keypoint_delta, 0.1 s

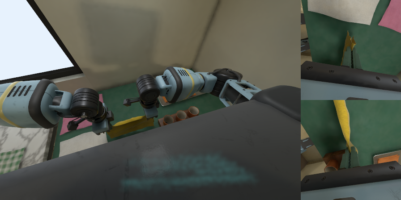R -9 460 233, 0 100 2, -32 -2 95, 2. L -195 460 173, 0 100 2, -31 -2 95, 2. Base. Camera 608, 0 81 58, 100 0 0

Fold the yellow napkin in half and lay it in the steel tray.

R490493529497500510500500501 L490493530500500501497500510 B500500500
